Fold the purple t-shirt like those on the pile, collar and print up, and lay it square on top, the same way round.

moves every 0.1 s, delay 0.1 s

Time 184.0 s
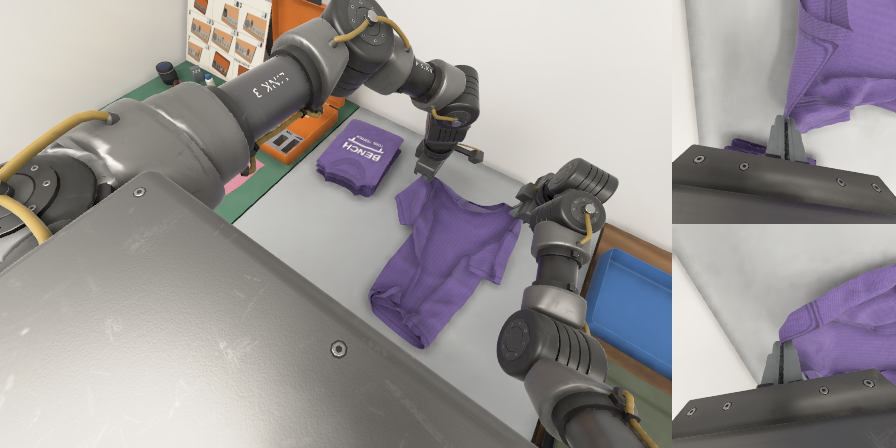C559 R613657354504594535443531424003e577615266 L564657382512598517442521422002e505557355

hold
hold
hold
R500503500e500504500 L500503500e500504500
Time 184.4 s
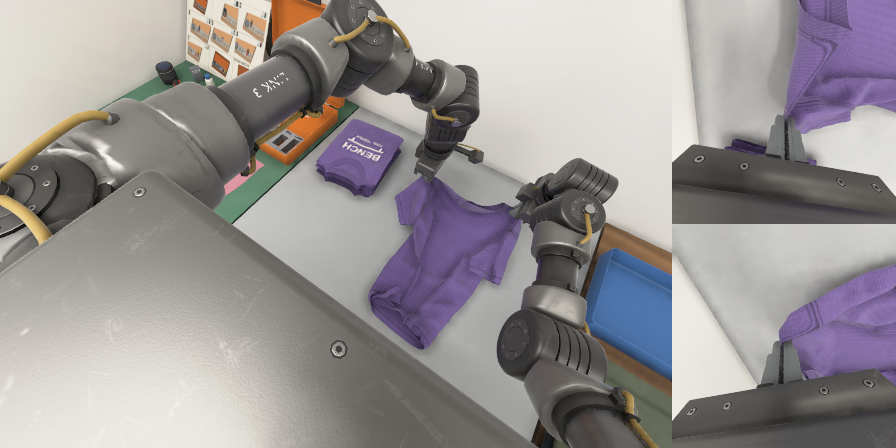C559 R613657354504594535443531424003e576615266 L563657382512598517442521422002e505557355

R500511500e500511500 L500511500e500511500
R500520500e500519500 L500520500e500520500
R500526500e500523499 L500526500e500525499
R500528500e500524500 L500528500e501526499
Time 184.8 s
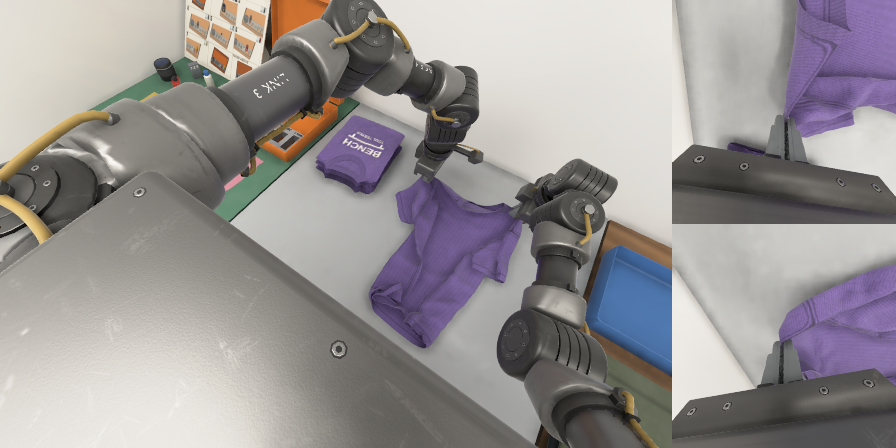C559 R613658354504594535443531424003e576615266 L563658382512598517442521422002e505557355

R500526500e500523500 L500526500e501525499
R500522500e500523500 L500522500e500523500
R500517500e500522501 L500516500e499519501
Re500514501 L500508500
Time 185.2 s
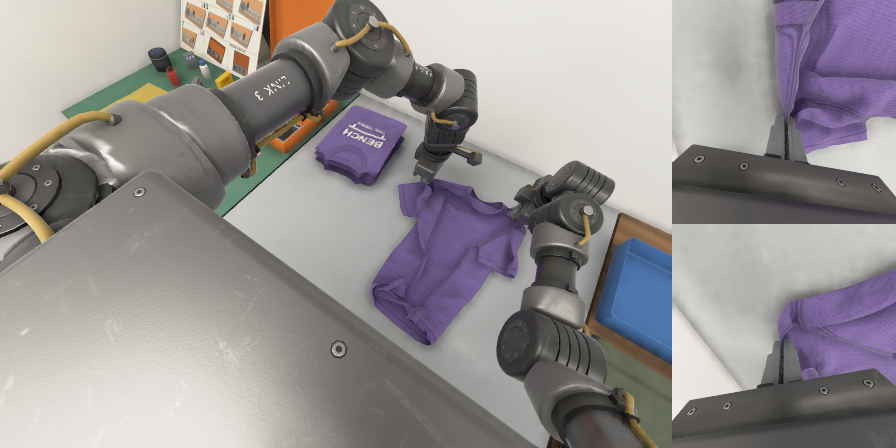C559 R613658354504594535443531424003e576615266 L563658382512598517442521422002e505557355

hold
hold
hold
R500501499
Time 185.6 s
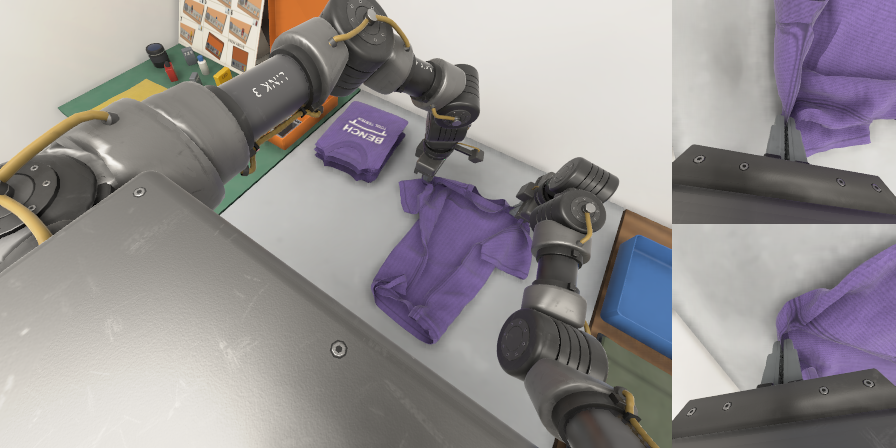C559 R613656354504594535443531424003e577615266 L563657382512598517442521422002e505557355

hold
hold
R501502502499500501500 L501502502499500501500
R503504504498500502500 L503504504498500502500
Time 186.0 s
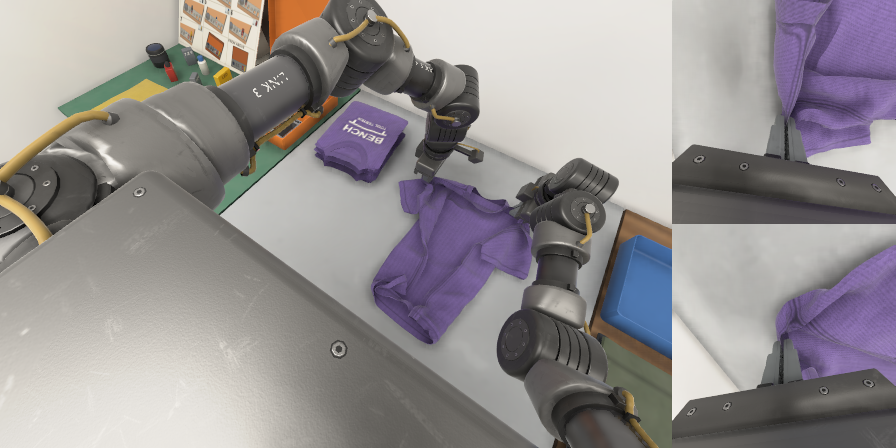C559 R614657354504594534443530424003e577615266 L564657382511598517442520421002e505557354

R506506507497500502500 L505506507497500502500
R507507508496500503500 L507507508496500502500
R507507508496499503500 L506507508496500503500
R506505507496499502500 L505506506496500503500e521522477
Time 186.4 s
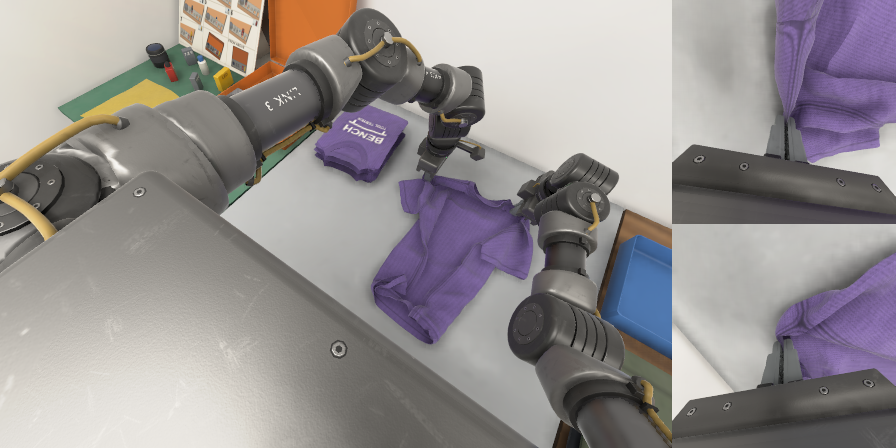C559 R616660357500595530442524422003e581607271 L566660385508599511441514420002e512562349

R504504505497500502500 L504504505497500502500e518521478
R503503504498500502500 L503503503e515518482
R501502502499500501500 Le509510490
hold
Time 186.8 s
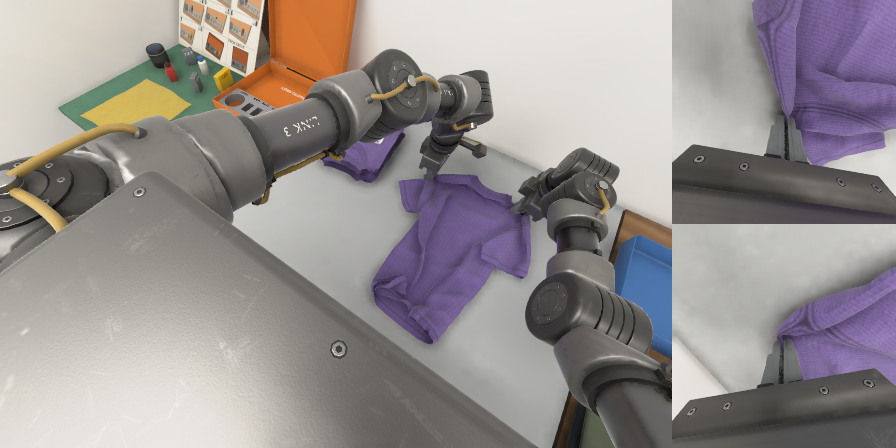C559 R617661359498596527442521421003e584601275 L567661386506599509441511420002e518569342

L500500500
hold
hold
R501500500500500500538 L500500500499500500538
R502500503 L501501503e505505494
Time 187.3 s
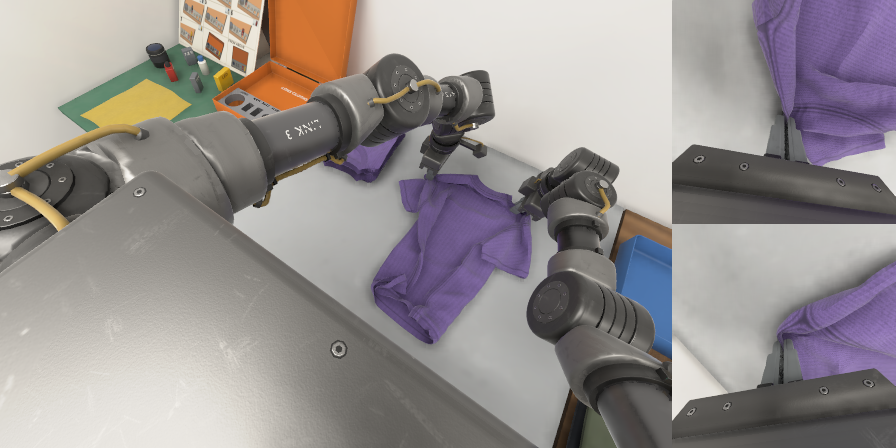C559 R617661359498596527442521421007e584601275 L567661386506599508441511420008e518570341

R504499505 L503499505
R505498507 L505498506
R505497506 L506496506e505504493
R504492504 L504492505e503499497
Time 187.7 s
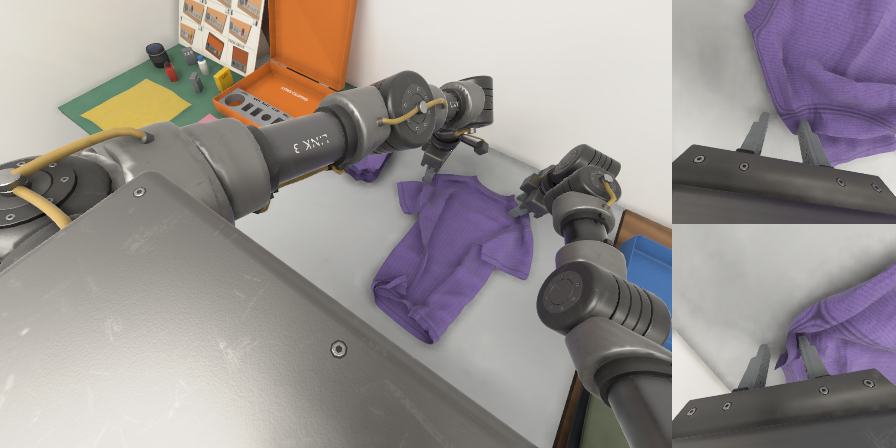C559 R619661361498596527442521421041e586596278 L569661389506600508441510420040e521572338

R502486503 L502486504
R500481500 L500481501
R498477497 L497477498
R496475494 L495476494
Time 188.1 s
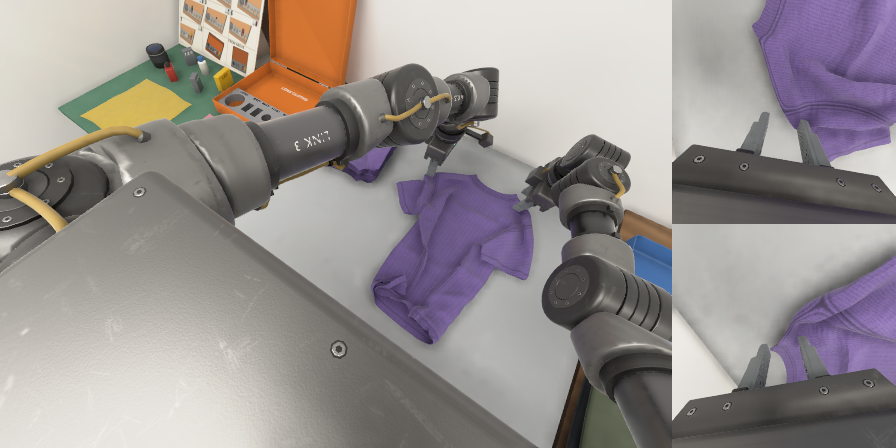C559 R620654361498596527442521421041e586596277 L569654389506599508441510420040e520566340

R494477493 L495476493
R495485495 L496483494e489483514
hold
hold
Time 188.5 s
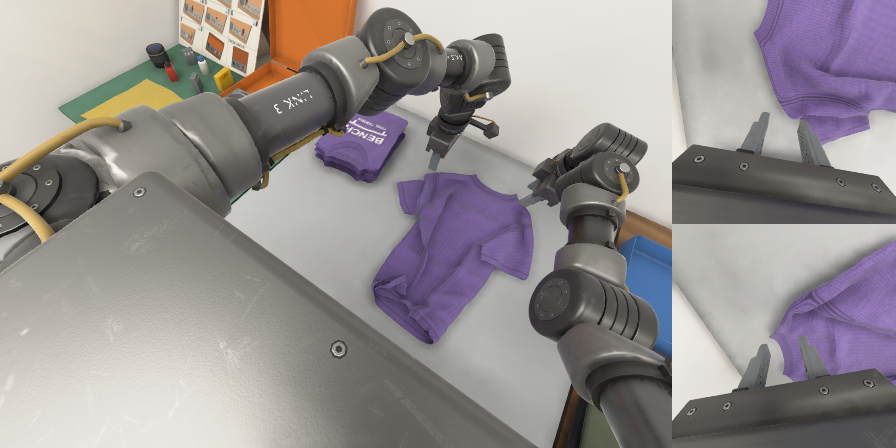C559 R618647359498596527442521421041e584600276 L568647387506599508441510420040e516559346

hold
hold
R499500495499497499494 L497500500500496500494
R497500489497495499500 L494499499500491500500
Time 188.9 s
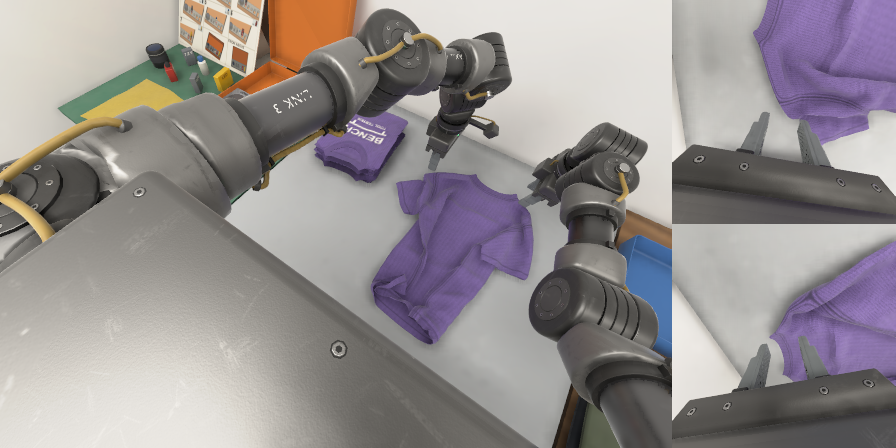C559 R618647359498596526443521420041e584600275 L567648387506599508442510419040e515559346

R496501483496492498500 L491500499499486500500
R496500480496491498500 L491500498499484500500
R497501478495490498500 L489500499499483500500
R497500479495490498500 L490500498499483500500
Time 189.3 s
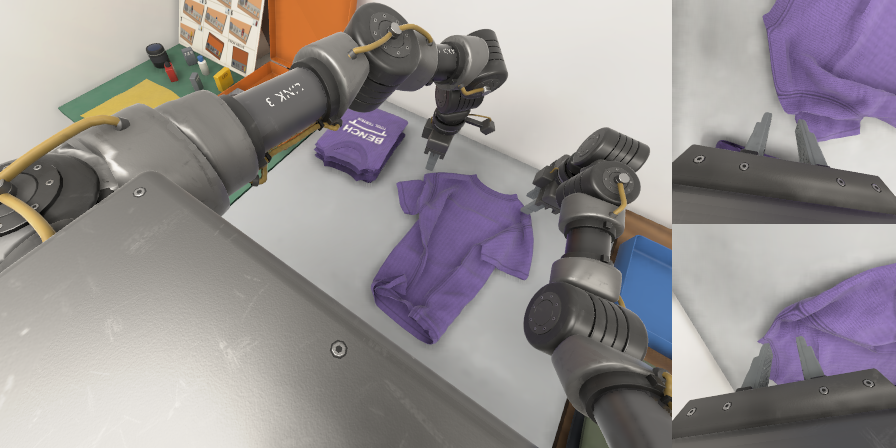C559 R616648351498598521453517413035e583606271 L564648387504600508460509409034e512558350

R496500480496489497500 L489500498498483499500
R495501481496489497500 L490501497498483499500
R496501480496490498500 L489500498499482499500
R496501481496490498500 L490500497499482500500
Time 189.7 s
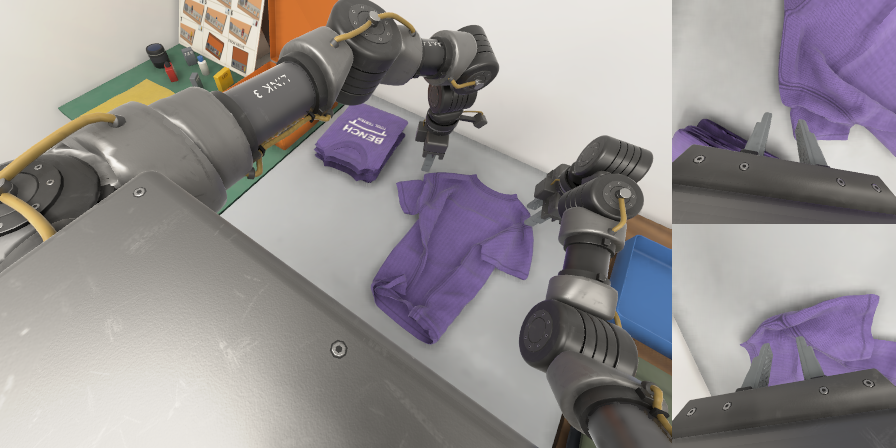C559 R615648343499599515467514406035e583612267 L560648386504600507484508402034e506558353

R497501481497490498500 L491501497499482500500
R496501482497489498500 L491501497498483500500
R496501482497489498500 L491501497499483499500
R496501482496490498500 L491500497499483499500
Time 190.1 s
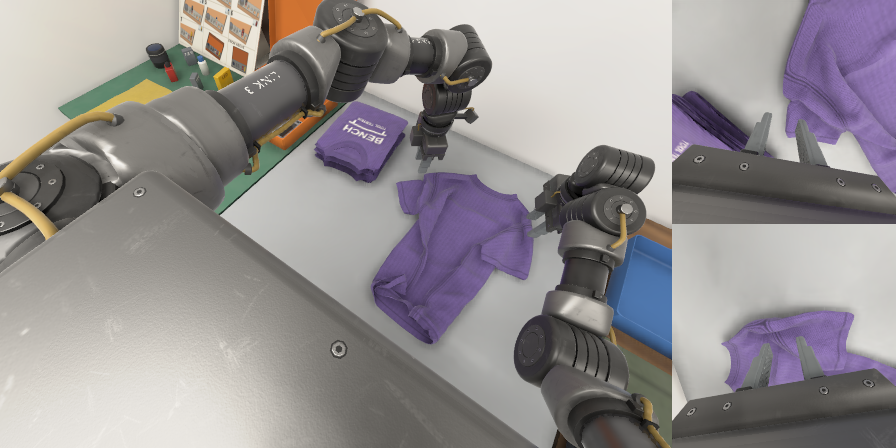C559 R613648336500599511482511402035e582616263 L556648385503600506508506401034e502559356

R496501483497490498500 L491501496499483499500
R496502483497490499500 L493501496499483499500e492499506
R496503483498490499500 L493503496499482499500e493499506
R496504484498489498500 L493504496499482499500
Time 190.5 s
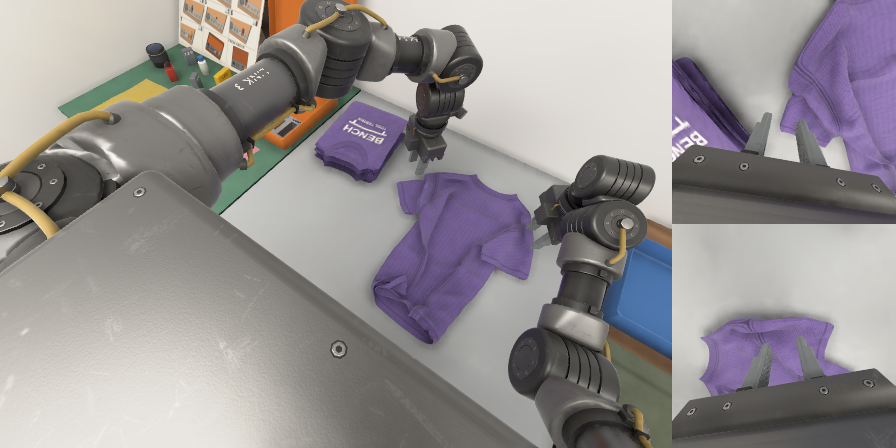C559 R612649329502600507496507400035e580620259 L553649383502600506532505405034e498559359

R497504485498489498500 L492505496499483499500
R496505485497490499500 L492505496499483499500e493501505
R496507485497490499500 L493506495499483499500e494501504
R496508485498490498500 L493507495499483499500
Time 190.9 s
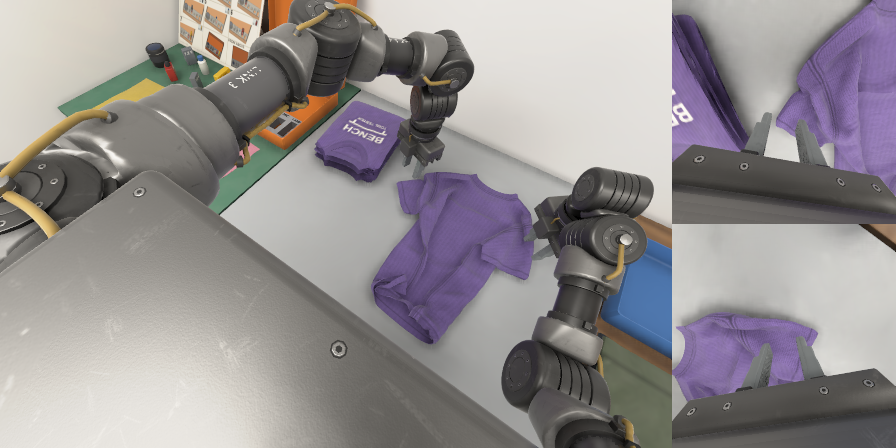C559 R610651323503600504511504401035e579624255 L550651382503600505554503416034e495560360

R497508485498490498500 L493508495499483499500
R496508485498490499500e498510487 L493509495499483499500
R497508487498490499500e501509486 L494508496499484499500
R497508488499492499500e503508486 L495508496499485499500
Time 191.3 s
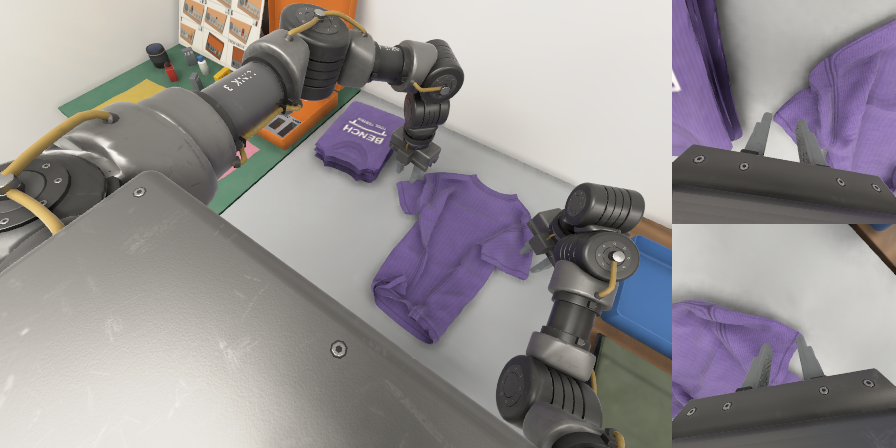C559 R609654317505600502525501403035e578628250 L547654380503600504572501431034e491564362

R498506491499494500500e503506489 L496506496499488499500
R498505493499495500500e503504492 L497504497500492499500
R499502497 L499502499500496500500
hold
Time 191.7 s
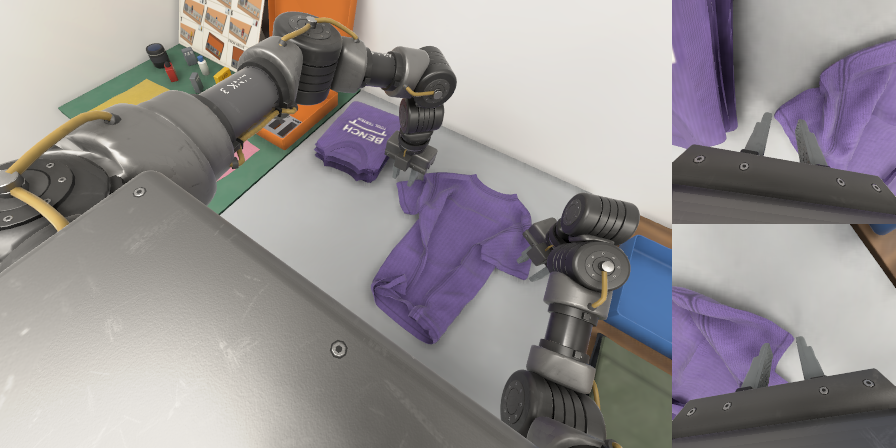C559 R608656315505600502532500405035e579630246 L546656379503600504581500441034e489566362

L500500499
hold
hold
R499507500 L499507499
R499513500 L499514499
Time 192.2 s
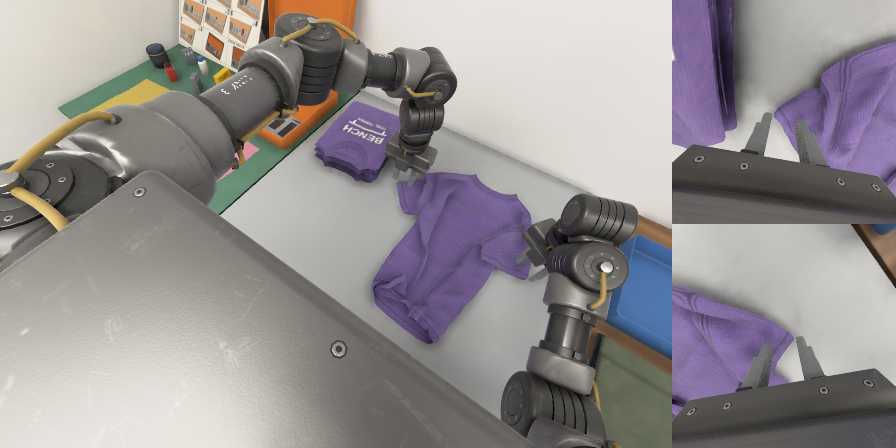C559 R608657315505600502532500405035e579630246 L546656379503600504581500441034e489566362

R499515499 L499516498
R500512499 L500512499
R500509499 L500508499
R500506500 L500505500
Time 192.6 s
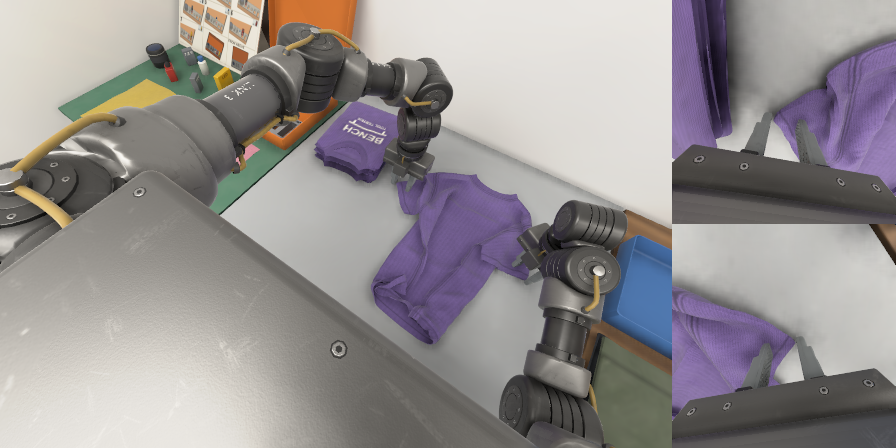C559 R608662314505600501532500405035e578631245 L545662378503600504581500441034e490569361

R500503500 L501503500
R500502500 L500503500
hold
R500502500 L500502500
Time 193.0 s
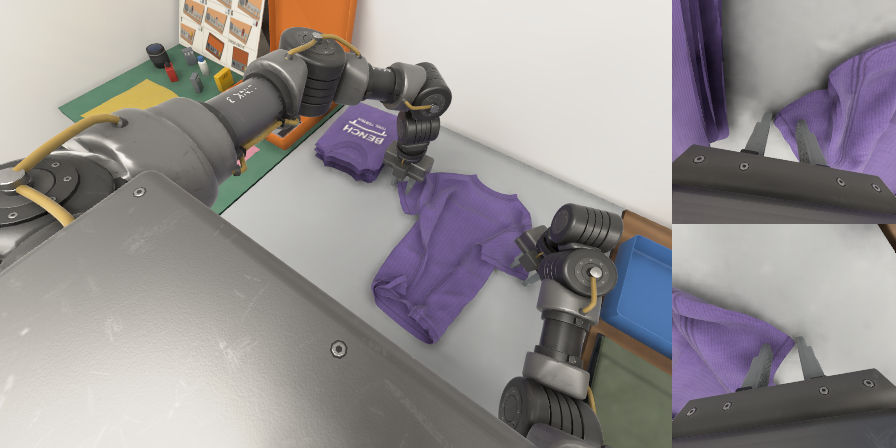C559 R608663315505600502532500405035e578631245 L546663378503600504581500441034e490570361

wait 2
R499502503499500500490 L503502498500500500484
R498502506499500500490 L505502496
R498502506500500500490 L505502496
R499502503500500500490
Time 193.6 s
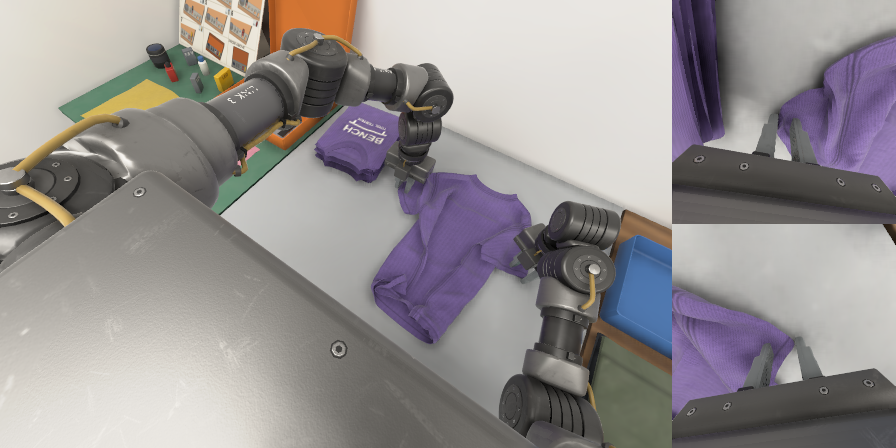C559 R608663316505600502532500405025e578630246 L547663377504600504581499441018e491570361

R500502501500500500492
R500502500
hold
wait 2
R499502503499500500492 L502502498500500500491
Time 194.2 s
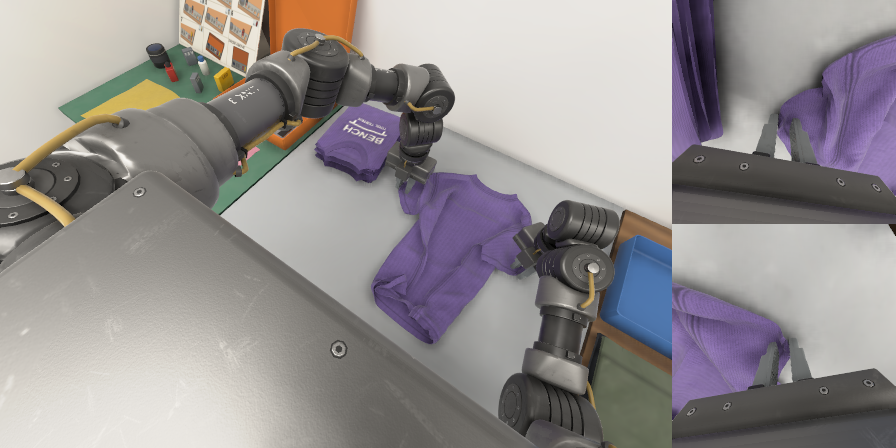C559 R608663316505600502532500405017e578630246 L547663377503600504581500441018e491570360

R498502505499500500492 L505502497500500500491
R498502505500500500495 L504502497500500500491
L502502499500500501492
hold
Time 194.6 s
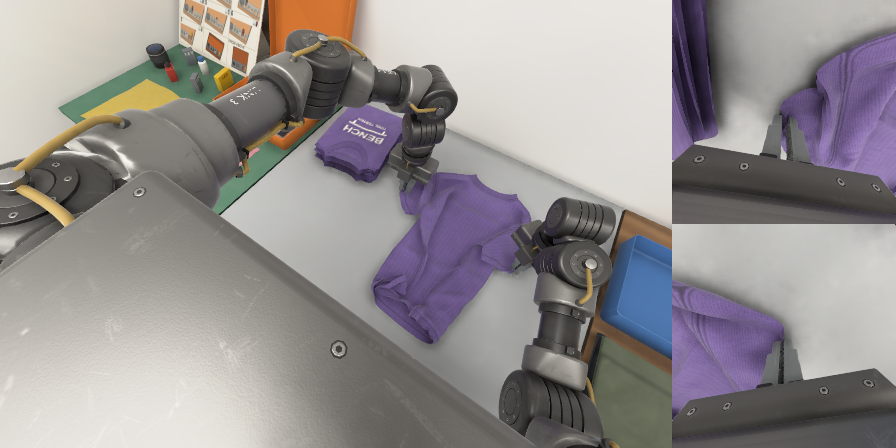C559 R607663318505600502532500405003e578630247 L549663376503600504581500441008e492570360

hold
L500502500500500500495
hold
hold
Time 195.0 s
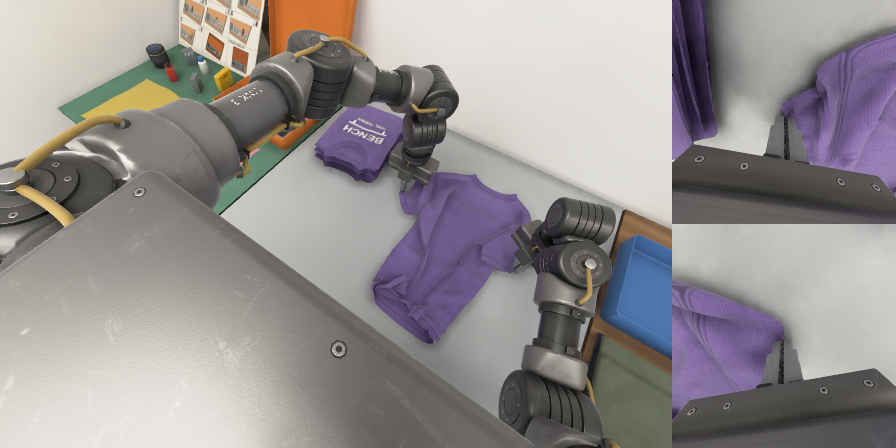C559 R607663318505600502532500405003e578630247 L549663376503600504581500441003e493570360

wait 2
R501496501501499498500
R501489503502498495500
R501481505504496493500
R500475507505495492500
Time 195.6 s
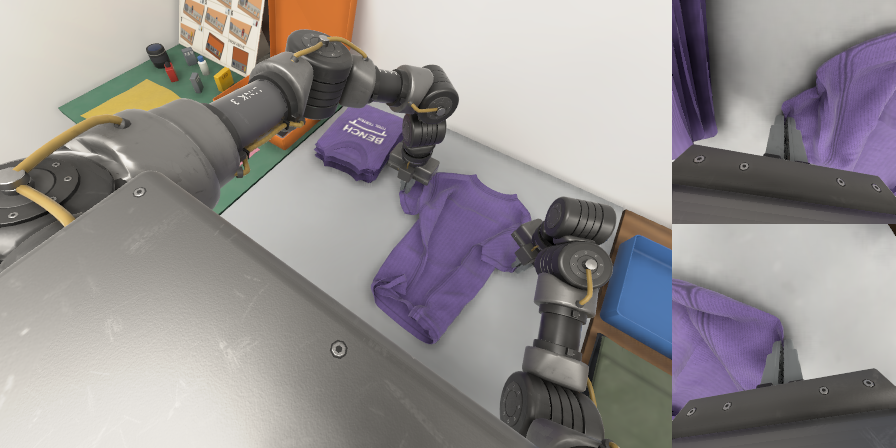C559 R607660319510599504533501406003e579630246 L549663376503600504581500441003e493570360

R499473508505494491500
R498474510505494491500
R496475513506493492500
R494477515506492494500
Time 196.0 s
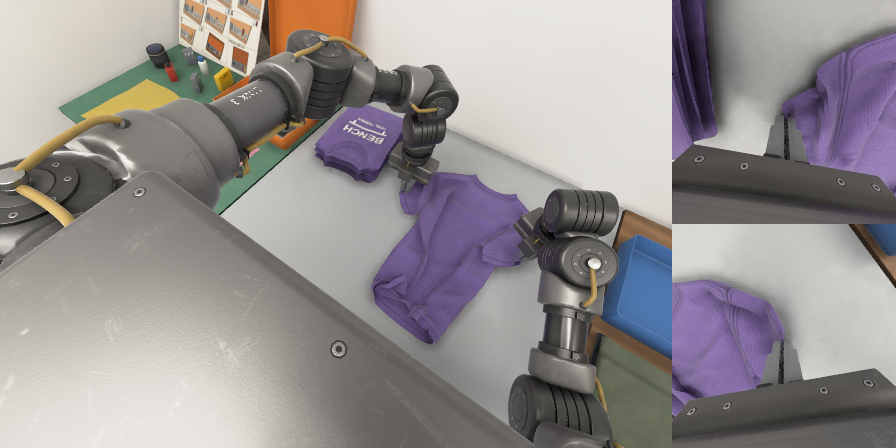C559 R606650322521597513541503409003e582629246 L549663376503600504581500441003e493570360

R490480517505491494500
R488483519504491495500
R486485521504491496500
R485488522504490497500
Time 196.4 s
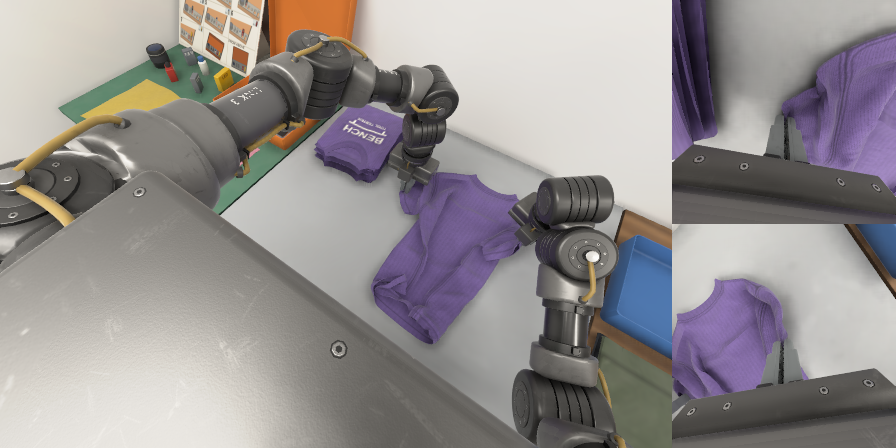C559 R602642329526594522552505415003e581627250 L549663376503600504581500441003e493570360

R484494522503490498500
R484498523502489500500
R484504523501489501500
R485508522501490500500
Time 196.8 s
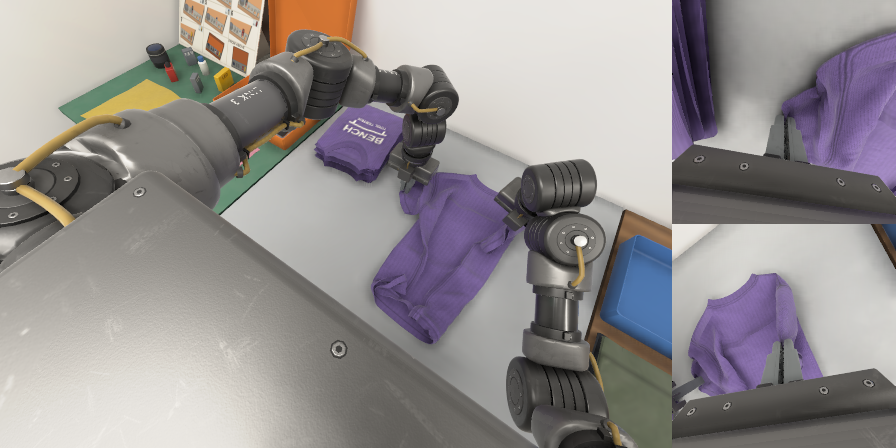C559 R596639338524593529564507424003e578625255 L549663376503600504581500441003e493570360

R485512521501490500500
R486513520501490501500
R486516519501491501500
R486517517501492501500
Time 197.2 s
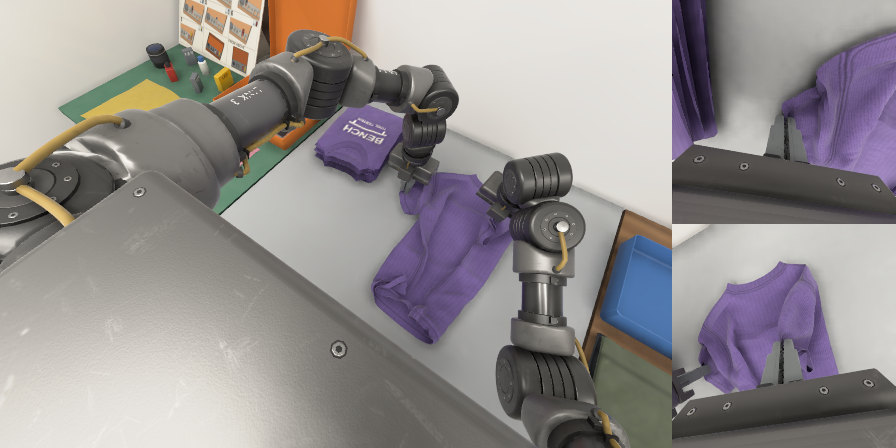C559 R590644346519592533574508433003e575623258 L549663376503600504581500441003e493570360

R488518514500493502500
R490517511499494503500
R493514508499496502500
R496511505499498502500
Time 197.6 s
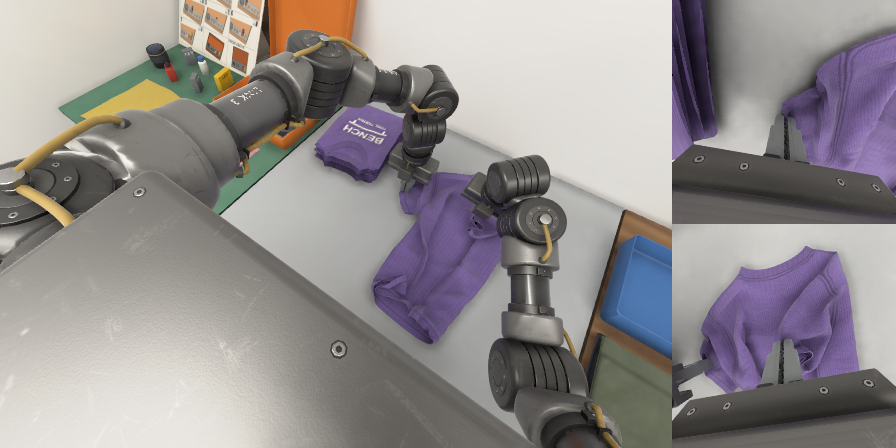C559 R585651351514593534579510440003e573622259 L549663376503600504581500441003e493570360

R498506503
R499502501
hold
hold
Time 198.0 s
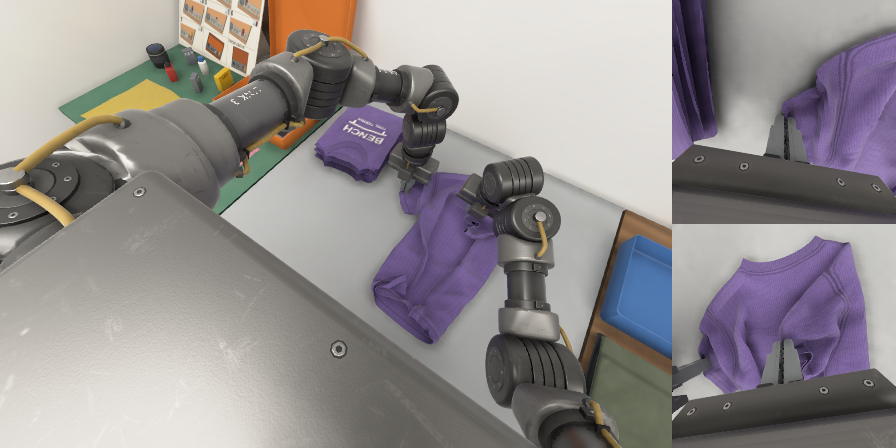C559 R585653352512593533580511441003e572622260 L549663376503600504581500441003e493570360

hold
hold
hold
hold
hold
hold
hold
hold
hold
hold
hold
hold
R500500500500499500500
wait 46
Re505497503
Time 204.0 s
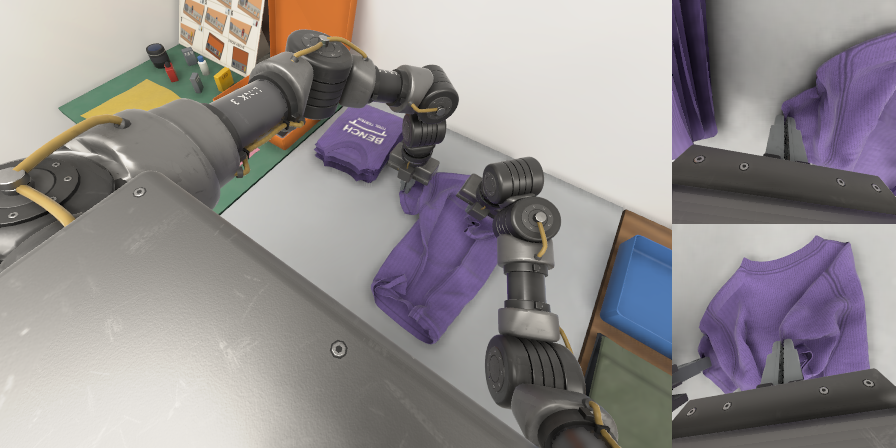C559 R585653352512593533580511441003e572622260 L549663376503600504581500441003e493570360

hold
Re508494506
hold
R501500501500500500500e509491507
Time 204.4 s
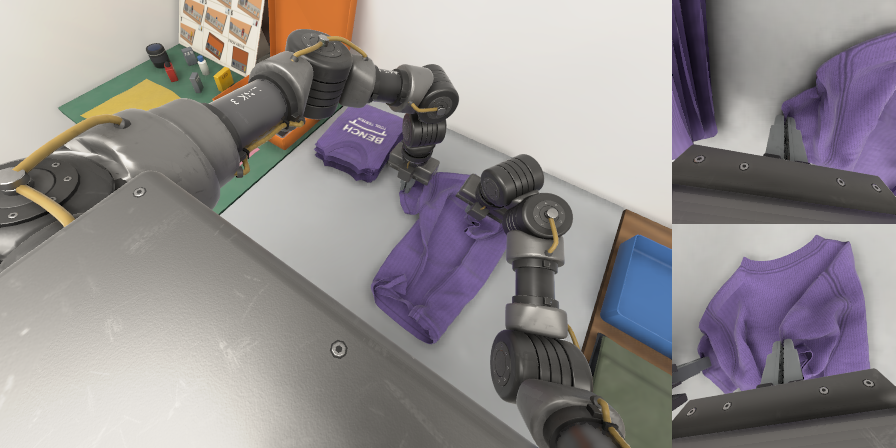C559 R585653352513593534580510441003e575620262 L549663376503600504581500441003e493570360

Re510489508
Re513487509
R499500502500500501500e510489508 L499501501500500499500
R498500505e507491507 L499499501500500497500
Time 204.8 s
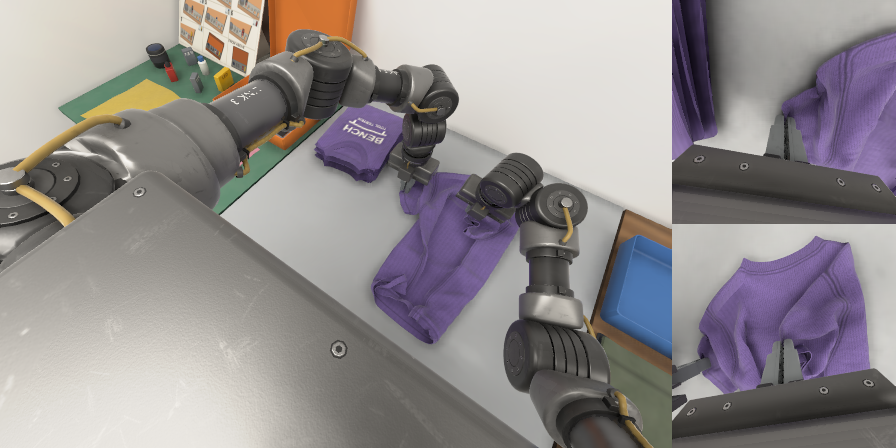C559 R584653353513593534580511441003e579616265 L549663376504600504581499441003e492570360

R496501508501500502500e505493505 L498496502500500496500
R495501510502500503500 L498492503499500494500
R494502511502500503500 L499490503499500493500
R495502511502499502500 L499489503498500493500
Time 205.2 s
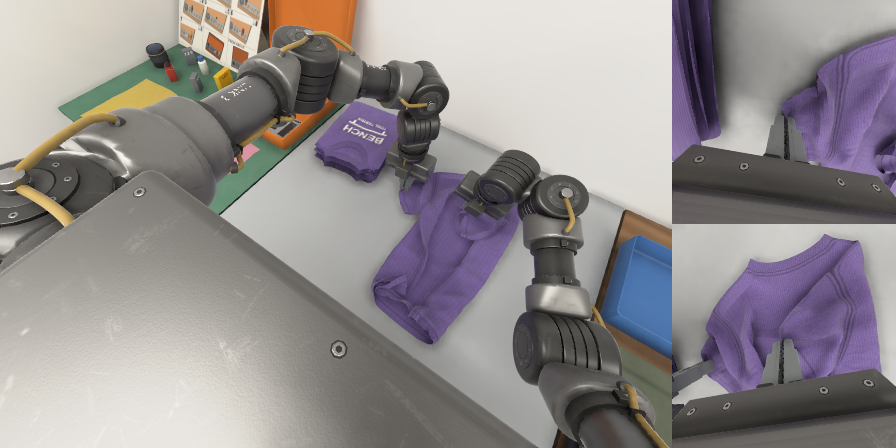C559 R583654356510593535579514441003e581613266 L548660377511599503581493441003e485569363

R495503511502499502500 L499489503498500493500
R495505511502500502500 L499489503498500493500
R495505510 L499490503498500494500
R496505509501500502500 L499491503498500495500
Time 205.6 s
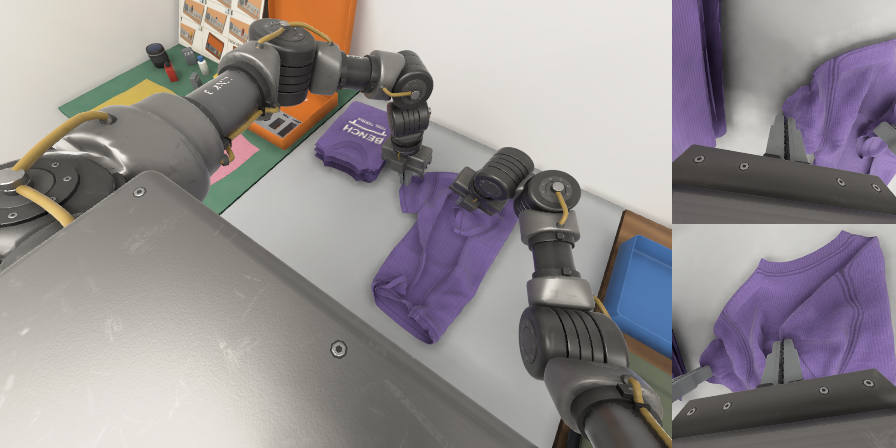C559 R581656361508593537579517441003e582610268 L548656378520598501580484442003e478568366

R497504507 L499493502498500496500
R498504505501500501500 L500494501499500496500
R499502503 L500496501
hold
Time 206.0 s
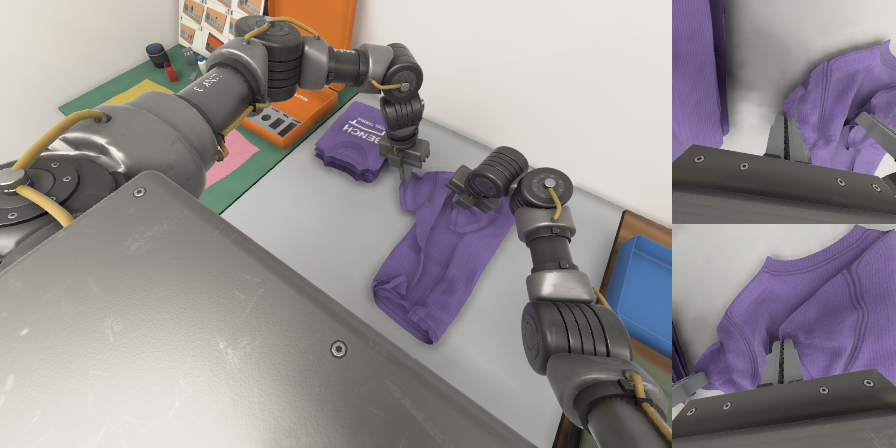C559 R580657363506592538579519442003e582609269 L547654379525597499579479442003e474568367

L500500500
R500500500
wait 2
R498500501500500500533
R496500502
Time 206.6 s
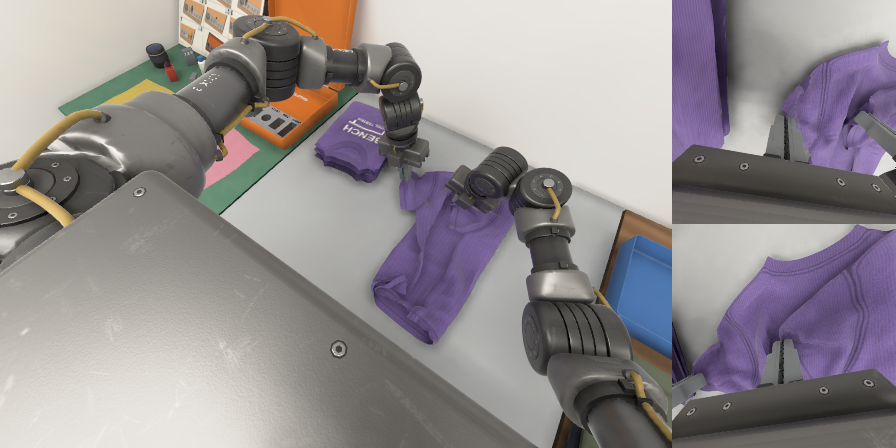C559 R580657363506592538579519442003e582609270 L547654379525597499579479442003e474568367

R496499502
R497497502
R498491501
R499486499
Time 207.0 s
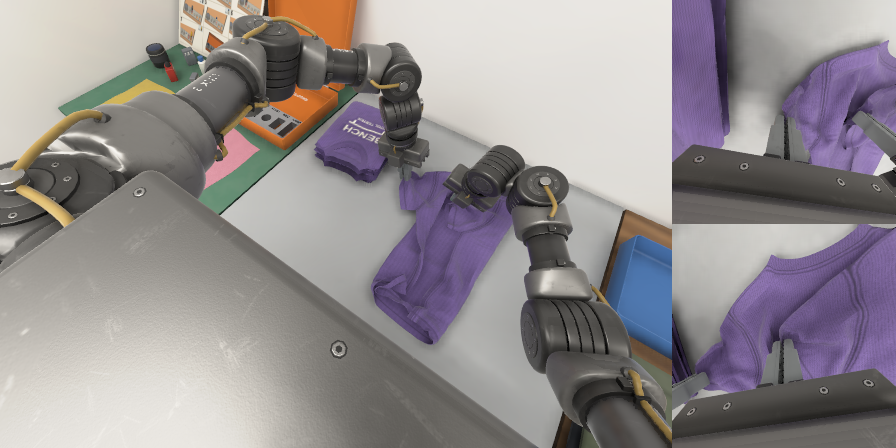C559 R578657364506592538579519442016e581608271 L547654379525597499579479442003e474568367

R501481496
R504480494
R507480492
R509484491
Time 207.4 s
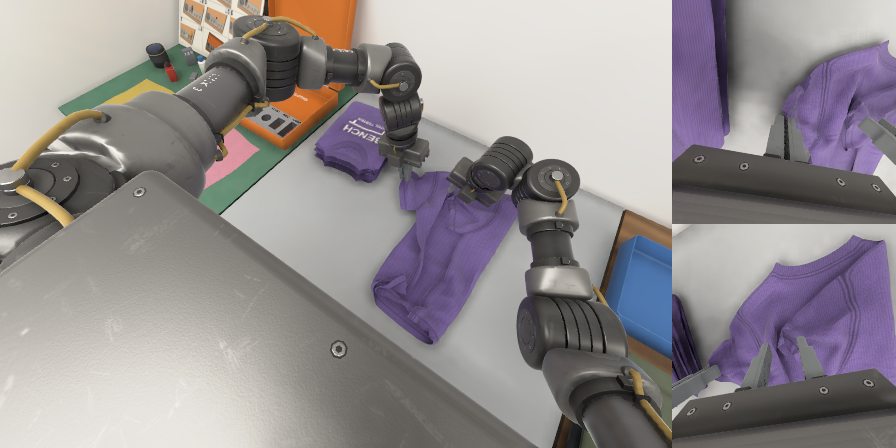C559 R579649362506592538579519442036e580608271 L547654379525597499579479442003e474568367

R506491493
R503497497
hold
hold
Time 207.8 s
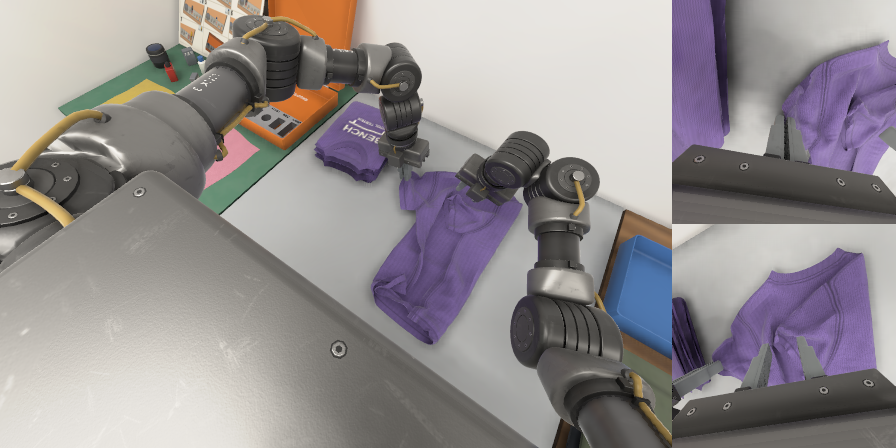C559 R581646360506592538579519442036e579609270 L547654379525597499579479442003e474568367

R500500500
Re510492504
Re518485506
Re521481507
Re521480506
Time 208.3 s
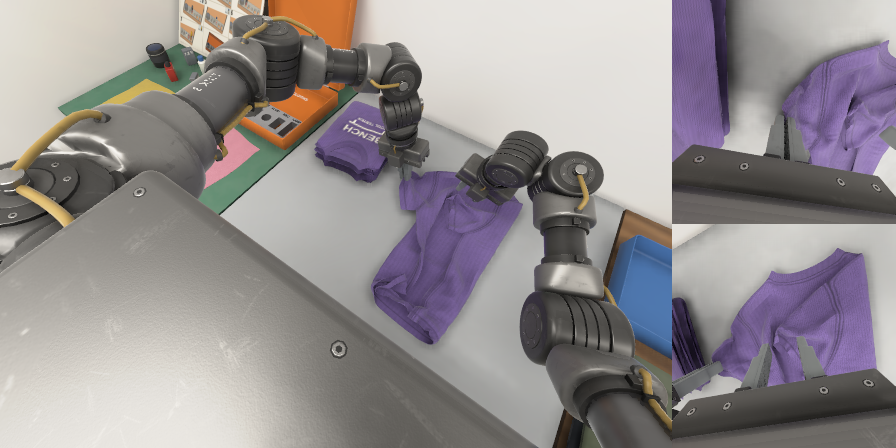C559 R581646360506592538579519442036e585604272 L547654379525597499579479442003e474568367

Re520480506
Re520479505
Re519479505
Re518478505
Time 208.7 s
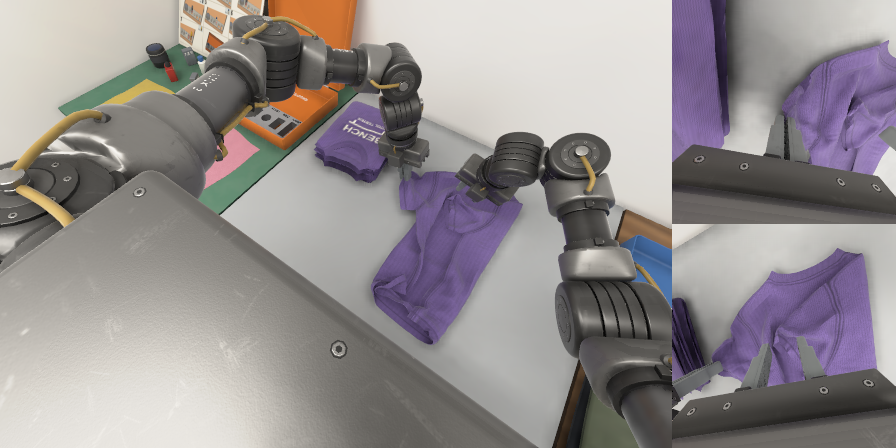C559 R581646360506592538579519442036e592596275 L547654379525597499579479442003e474568367

Re516478505
Re516475505
Re514476504
Re513476504
